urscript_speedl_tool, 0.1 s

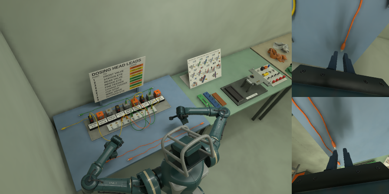R 395 1373 878, 31 93 17, -41 -3 91, 18. L -185 1390 568, -36 92 -17, 47 2 -88, 18. Base. Camera 1451, 5 77 63, 100 -7 0

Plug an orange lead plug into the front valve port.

speedl(in_tool([-0.015, -0.060, 0.064, 0.05, -0.13, -0.09]), a=5) # right
rq_move(213) # right
speedl(in_tool([-0.001, 0.008, 0.023, 0.01, -0.04, 0.05]), a=5) # left
rq_move(213) # left
set_base([0.000, 0.000, 0.00])
